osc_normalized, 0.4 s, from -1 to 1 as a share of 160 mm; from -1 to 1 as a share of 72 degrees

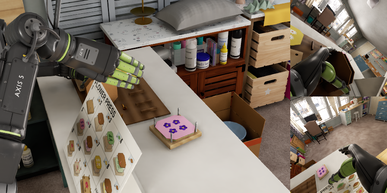R 411 -239 479, 38 68 -63, 82 -56 -11, 96, tips 15 -12 123, 21 106 124, 4 106 125, -13 107 122, -28 104 102. L 379 329 98, 18 -98 -7, -98 -18 1, 96, tips 15 26 115, 21 -116 118, 4 -116 120, -13 -116 116, -27 -110 98. Base. Camera 357 -999 870, 13 83 -54, 98 -17 -4

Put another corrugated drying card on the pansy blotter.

[0.001, 0.002, 0.000, 0.000, 0.000, 0.000, -1.00, 0.000, 0.000, 0.000, 0.000, 0.000, 0.000, 0.000, 0.000, 0.000, 0.000, 0.000, 0.000, 0.000, 0.000, 0.000, -0.004, 0.012, 0.001, 0.000, 0.000, 0.000, -1.00, 0.001, 0.047, -0.031, 0.001, -0.011, -0.008, 0.000, -0.013, -0.013, 0.000, -0.002, -0.001, -0.001, 0.006, 0.005, 0.000, 0.000, 0.000]
